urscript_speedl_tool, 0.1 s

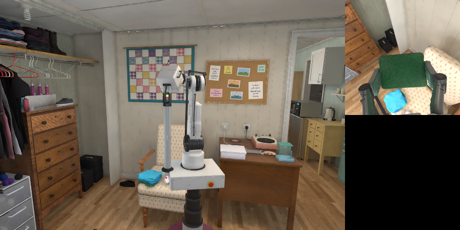R -67 118 2066, -56 58 59, 72 0 69, 85. Base. Camera 1528, 0 17 99, 100 0 0

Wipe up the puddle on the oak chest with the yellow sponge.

speedl(in_tool([-0.001, 0.000, -0.005, 0.00, 0.00, 0.00]), a=5)
rq_move(85)
set_base([0.113, 0.291, 0.29])
